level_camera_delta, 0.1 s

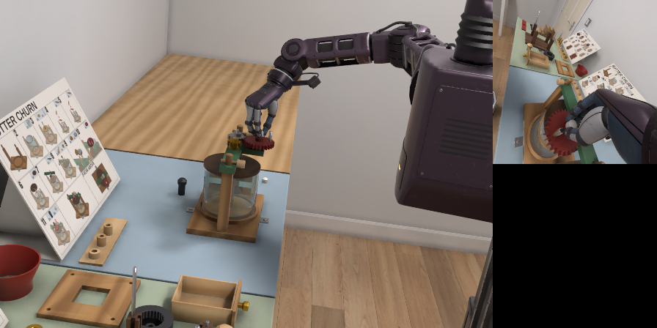R 83 491 1397, 0 100 -4, -78 -3 -62, 7, tips 12 28 104, 20 47 105, 5 49 105, -9 36 47, -18 35 43. Base. Camera 710, 4 38 92, 99 -10 0

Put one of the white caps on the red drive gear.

R500500500500500500493t501501500i500500500m500500500r500500500l500500500 B500500500
